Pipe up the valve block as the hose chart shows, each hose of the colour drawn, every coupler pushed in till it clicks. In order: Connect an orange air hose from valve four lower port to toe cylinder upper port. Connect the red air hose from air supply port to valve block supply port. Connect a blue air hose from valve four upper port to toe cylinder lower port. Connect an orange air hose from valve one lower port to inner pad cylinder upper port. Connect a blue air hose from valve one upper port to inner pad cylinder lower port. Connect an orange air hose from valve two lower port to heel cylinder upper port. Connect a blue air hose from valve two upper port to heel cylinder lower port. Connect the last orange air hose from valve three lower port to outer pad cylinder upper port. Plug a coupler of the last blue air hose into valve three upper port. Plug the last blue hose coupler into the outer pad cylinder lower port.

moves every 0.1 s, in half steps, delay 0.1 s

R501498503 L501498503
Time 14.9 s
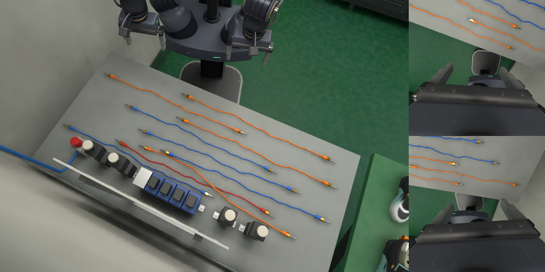C570 R449679402500600500402500518110e428628478 L535682390500600500402500518110e575627457

B503503497
B509512488
B519524476
B527535465
R506500496 B534543457
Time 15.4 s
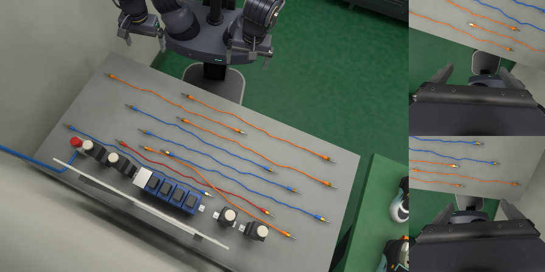C570 R450679400500600500403500523110e431628476 L535682383500600500403500523110e578627450

B538547452
L500500500 B538547452
B535544455
B530537462
B523528471
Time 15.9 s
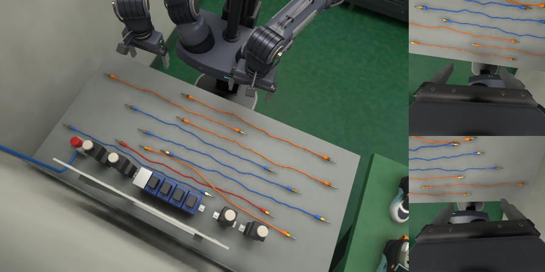C570 R454679385500600500408500539110e449628463 L535682354500600501408500539110e588627411

B513517483
hold
hold
hold
hold
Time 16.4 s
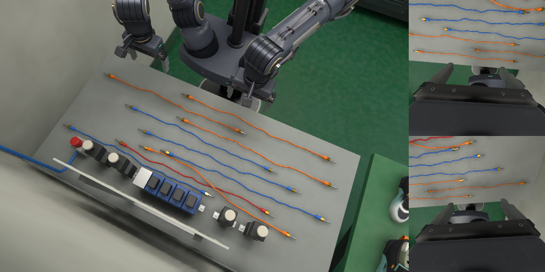C570 R454679384500600500409500542110e452628461 L534682350500600500409500542110e590627405

hold
hold
hold
hold
L500502500
L501506492498500499500
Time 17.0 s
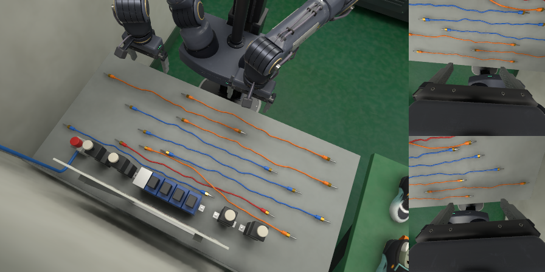C570 R454679383500600500409500542110e452628461 L534682350500600500409500542110e589627404

L504514482496498499500
L506524472494498500500
L507534464492498499500e500506478
L509540454490498498500e502510471
L512548445489498500500e503512469
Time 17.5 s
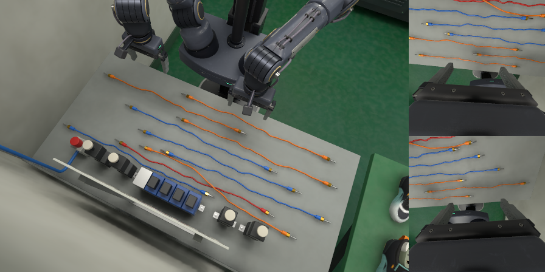C570 R454679383500600500409500542110e452628461 L535688343501600496409503541110e589628400

L513554443489500500500e503512469
L518558441487500501500e509514465
L521560438486500503500e513518464
L524562436485500505500e518520464
L525560439485502505500e522524464
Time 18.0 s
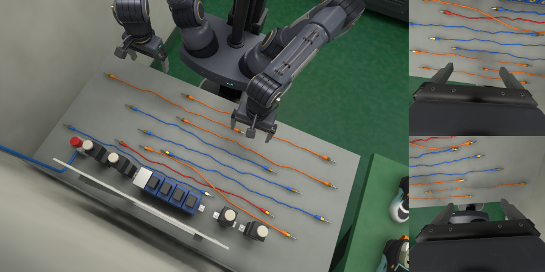C570 R454679383500600500409500542110e452628461 L538702328501599486408506540110e590631393

L525556445486502508500e530524466
L526554448486502510500e533526470
L524548453485502511500e534524477
L524542460487502512500e536526479
L522534465488502510500e536524484
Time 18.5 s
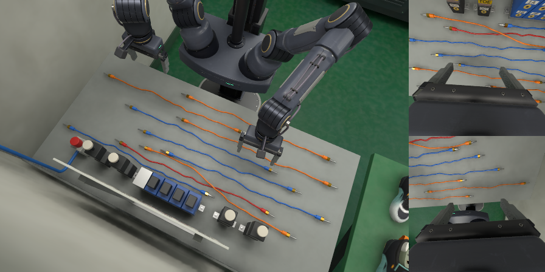C570 R454679383500600500409500542110e452628461 L545718312492596473409504541110e600638384

L520524471488502508500e532522489
L517520477490502509500e529518492
L513514483491500507500e523514496
L508508490493500506500e516510497
L506504496e510508497
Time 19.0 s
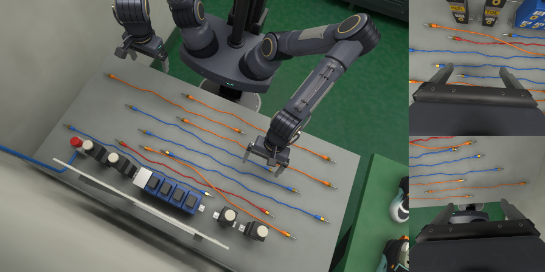C570 R454679383500600500409500542110e452628461 L550724305485593465409501541110e606643382

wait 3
L499498502
hold
L499496504
hold
hold
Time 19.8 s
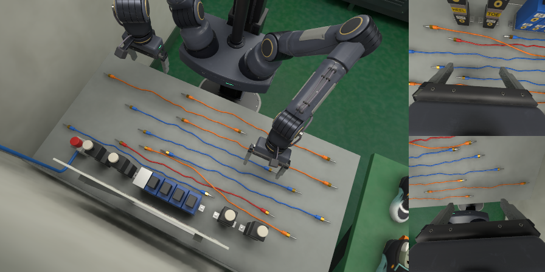C570 R454679383500600500409500542110e452628461 L550724305484592465409500542110e607643382

hold
R499500502
R494506498499500502500
R485520490498502506500
R468540477495506509500e486506486
R451562465491508512500e477512483
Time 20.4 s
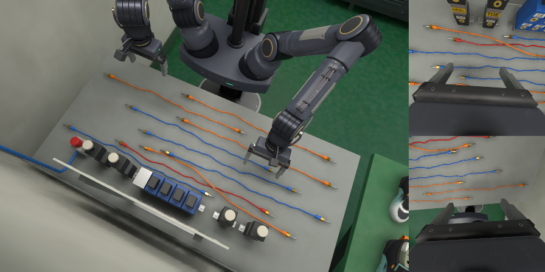C570 R451684380497600498410498544110e451628459 L550724305484592465409500542110e607643382

R440578460488506515500e469516480
R433592456484504515500e463520480
R431596457479502516500e458524482
R435598458478498513500e453528484
R446592462477494510500e450530490
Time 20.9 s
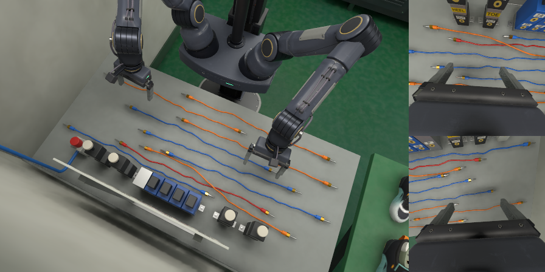C570 R436704370485598487412493547110e443632455 L550724305484592465409500542110e607643382

R458580469476494506500e452530497
R471566476477492504500e456528503
R484550481478492500500e464524506
R492536486483494500500e473520505
R496518494489496500500
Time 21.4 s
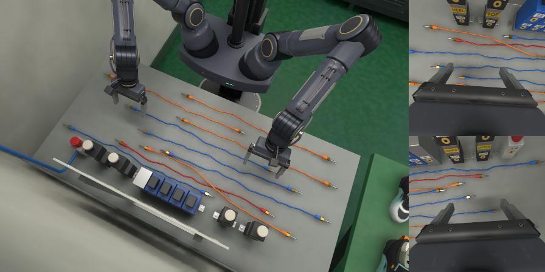C570 R427723362483593467410499543110e431641455 L550724305484592465409500542110e607643382

R499508497
hold
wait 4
R500496504
hold
hold
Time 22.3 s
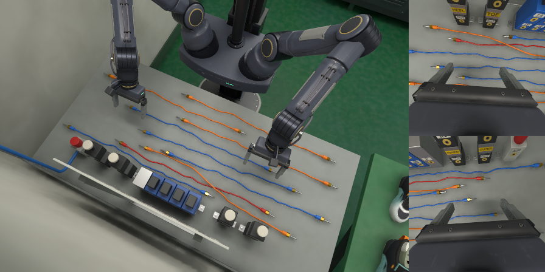C570 R427724362483592465409500542110e430641455 L550724305484592465409500542110e607643382

hold
R504506495500510500460 L515502484497500501460
R509514488500522500460 L526506465495500502460
R513520482500528500460 L539510447492500505460
R512520481500532500500 L547510439490500505500
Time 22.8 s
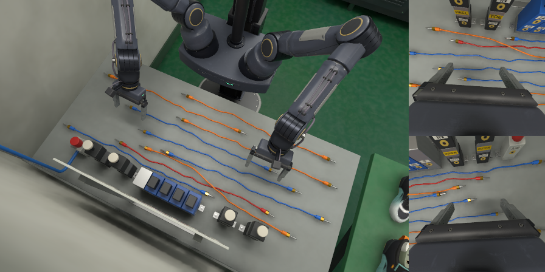C570 R428726360480592467414500551108e431642450 L553725300483591463409500542106e609645380

R511520483500532500460 L548510435488500504460
R512522481498532499460 L550510431488500504460
R512522481498532499463 L548512430490500505460
R512522481500532500500 L544516433490500505460e525548469
R513522482500532500500 L537524435490500503473
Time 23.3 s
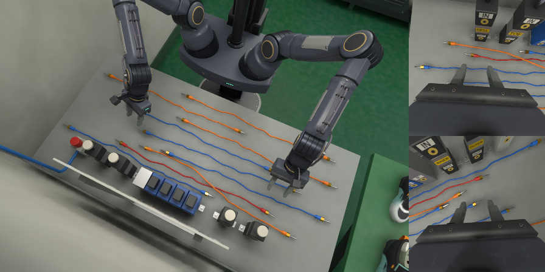C570 R431732354472592473432500573036e433644438 L566729282479587455409500542034e614655374

R512522481500532500500 L528534438492500503500
R512522481500534500500e508522450 L516542442
R511522483500532500500 L506548449496500500500
R512522481500532500500 L498552454
R512522481500532500500 L494552459
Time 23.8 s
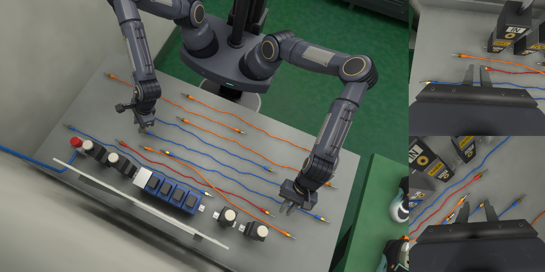C570 R434738349466592482453500588035e436648428 L571738268477584451409500542014e615666366

R511522483499532502500 L495542468
R511522483499532502500 L496532477
R511520483500532500500 L498516489497500501500
R512522481498532499500
R512522481498532499500
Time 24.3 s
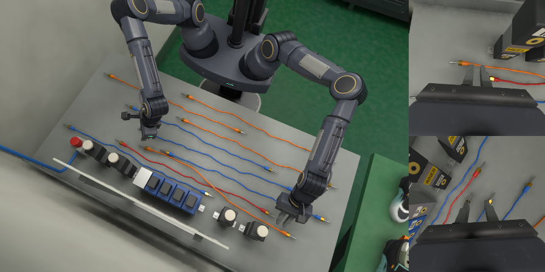C570 R437744344462592493481500598035e441654416 L570749260477584450409500543014e612675358

R512522481500532500500 L499496502500500500500
R511522483500532500500
R511522483500532500500e515542461
R512522481500532500500 L499496504
R511522483500532500500
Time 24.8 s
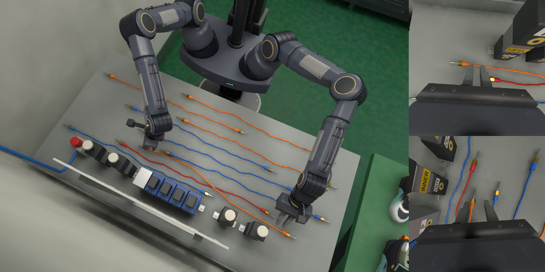C570 R441750338462592506513500599035e447665404 L570749260476584450410500543014e612675358

R510518485498528499500
R507514488498522499500
hold
hold
R499498502
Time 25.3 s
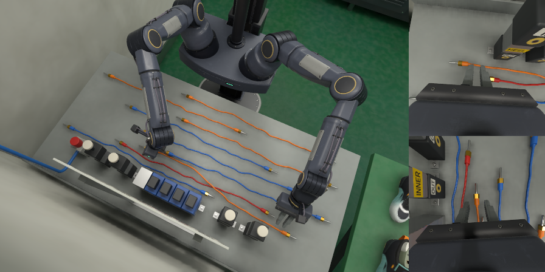C570 R443754334464592513532500595035e450671399 L570749260476584450409500543014e612675358

R499498502500500500500
hold
hold
hold
L500498500502488501520
L503500499502478501500
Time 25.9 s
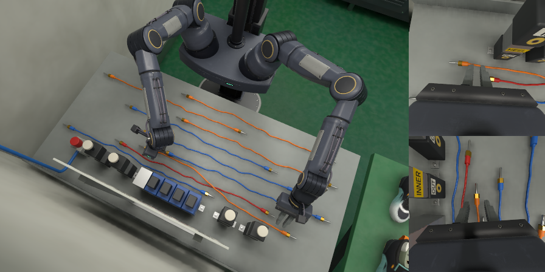C570 R443754334464592513532500595035e450671399 L570749260477584450409500542014e612675358

L501500496503470499500
L505502498504468500500
L503502497506466502500
L505502498506466502500e470496489
L503502497504466501500
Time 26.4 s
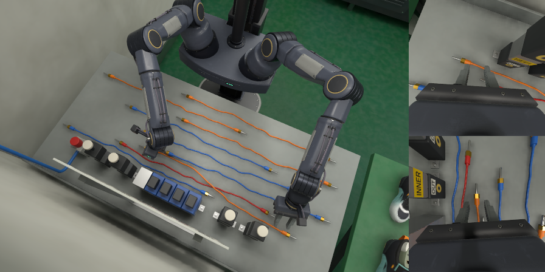C570 R443754334464592513532500595035e450671399 L571750258490585449401498515034e604671356

L503502497504466501500
L503502497504466501500
L503502497504466501500
L503502497504466501500
L505504498505466504500
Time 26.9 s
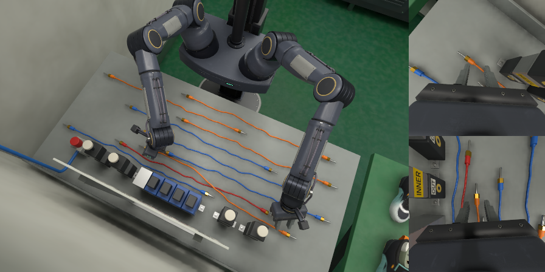C570 R443754334464592513532500595035e450671399 L572751257503587451401496488034e597670354

L505502498503466503500
L505502498503466503500
L503502497503466503500
L503502497503468503500
L503502497503468503500
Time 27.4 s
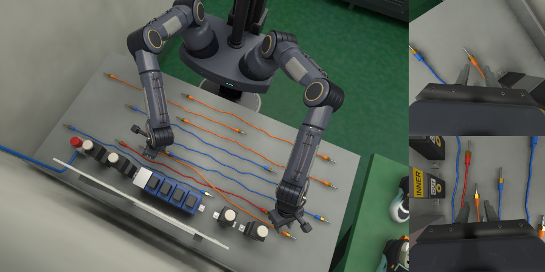C570 R443754334464592513532500595035e450671399 L574752255514589457410494458034e589672351

L503502497503466503500
L503504497503466503500
L503502497500466504500
L505502498500466504500
L505502498500468504500
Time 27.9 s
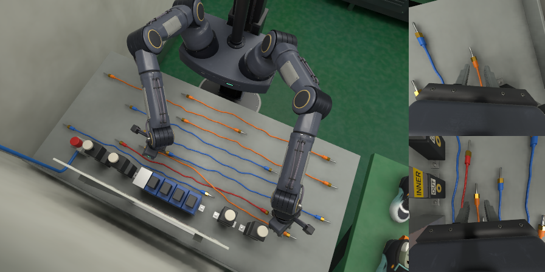C570 R443754334464592513532500595035e450671399 L575754254523591465427492433034e582678347

L503502497500472504500
L503502499501476503500
hold
L499498502500496500500
hold
